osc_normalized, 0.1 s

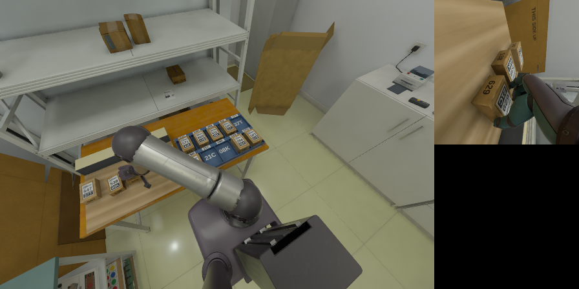R 552 408 807, 62 1 -79, -1 100 0, 52, tips 15 1 125, 15 92 126, 7 44 73, -10 41 65, -21 40 59. Base. Camera 5 122 1619, 49 -27 -83, -47 -88 0

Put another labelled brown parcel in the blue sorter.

[0.001, -0.001, 0.040, 0.000, 0.000, 0.000, 0.25, 0.003, 0.011, -0.003, 0.003, -0.012, -0.002, 0.000, 0.000, 0.000, 0.000, 0.000, 0.000, 0.000, 0.000, 0.000, 0.000, 0.000, 0.000]
